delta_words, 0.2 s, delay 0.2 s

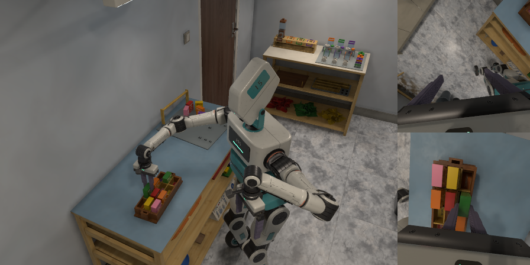R -311 1379 1301, 0 100 0, -92 0 39, 29. L 168 1105 841, 0 100 0, -41 0 91, 128. Base. Camera 1481, -1 61 79, 100 2 0

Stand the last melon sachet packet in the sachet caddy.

R right 1 down 24 open 4 L right 0 B500500500
